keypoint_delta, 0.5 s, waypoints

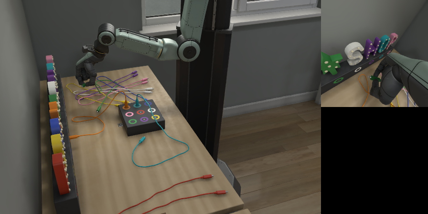R -331 673 1232, -4 95 -32, -73 19 66, 0, tips 19 43 127, 24 68 130, 8 55 76, -13 52 67. Base. Camera 840, 0 53 85, 100 1 0

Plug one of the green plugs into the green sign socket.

R514552416487494484497498492t505516492i504484491m500499500r500499500
